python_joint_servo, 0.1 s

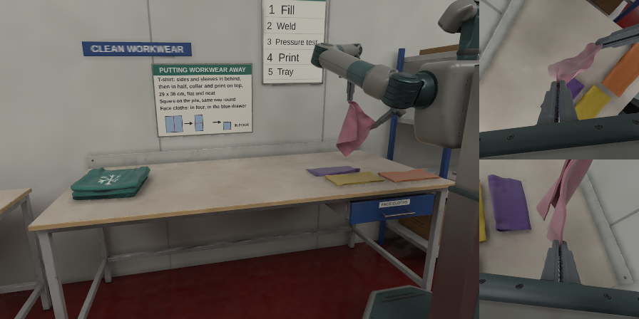R joints 78 49 -79 118 66 -54 0, 656 -105 1051, 48 53 -70, 87 -38 31, 3. L joints 113 19 -96 78 106 -88 14, 692 52 1204, 14 -8 -99, -71 -70 -4, 4. Torso joints 744. Base. Camera -856 1016 1285, 95 -19 -24, -20 -98 -2
right.servo_j([1.366, 0.849, -1.371, 2.060, 1.150, -0.935, -0.005])
right.gripper.move(0.003)
left.servo_j([1.966, 0.327, -1.673, 1.369, 1.853, -1.531, 0.239])
left.gripper.move(0.004)
torso.move(0.744)
base.move(0.000, 0.000, 0.000)

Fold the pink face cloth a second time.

right.servo_j([1.459, 0.857, -1.398, 2.003, 1.206, -1.043, -0.157])
right.gripper.move(0.004)
left.servo_j([1.953, 0.308, -1.688, 1.366, 1.812, -1.459, 0.257])
left.gripper.move(0.005)
torso.move(0.743)
base.move(0.000, 0.000, -0.001)
